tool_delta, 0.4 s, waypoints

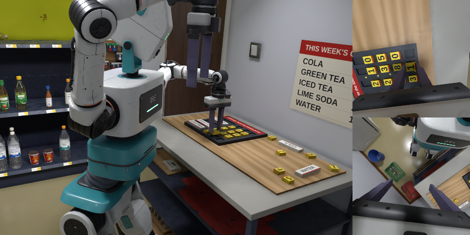R 68 160 840, 0 100 0, 31 0 95, 128. L 217 524 1433, 0 100 0, -87 0 -49, 35. Base. Camera 584, 2 31 95, 100 -5 0

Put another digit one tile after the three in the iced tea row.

L500500513500500500466
